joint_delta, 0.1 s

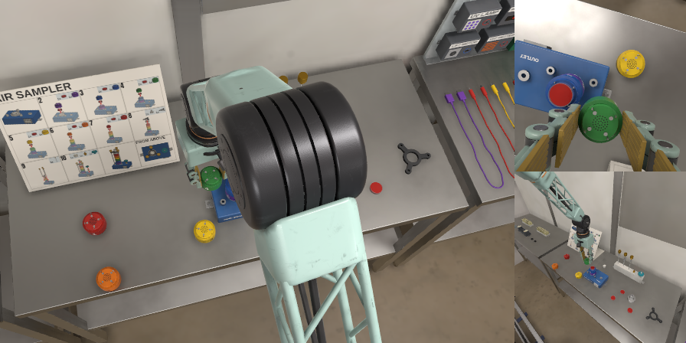R joints -5 44 101 1 34 -4, 821 75 1033, 2 1 -100, -14 99 1, 56. Torso joints 265. Base. Camera 318 148 2151, 39 -15 -91, -25 -97 5

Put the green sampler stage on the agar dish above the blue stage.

R526483502489524468494 B500500500
